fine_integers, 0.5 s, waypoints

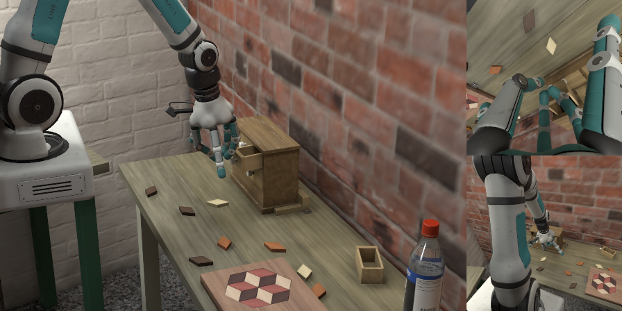R 489 116 890, 20 2 -98, 98 4 20, 12, tips 0 -14 146, 106 -34 135, 8 11 146, -8 11 147, -105 -34 136. Base. Camera 19 -1410 1579, 29 87 -40, 95 -31 0
48870,11612,88983,20797,21623,2298,1194,0,-1357,14613,10593,-3444,13542,825,1149,14596,-843,1142,14666,-10461,-3406,13623,0,0,0

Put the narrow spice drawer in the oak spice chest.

50016,11648,87116,20524,21200,2776,1282,0,-1395,14635,11274,-3629,12902,820,1142,14694,-847,1124,14640,-11239,-3652,12981,-2,-3,0
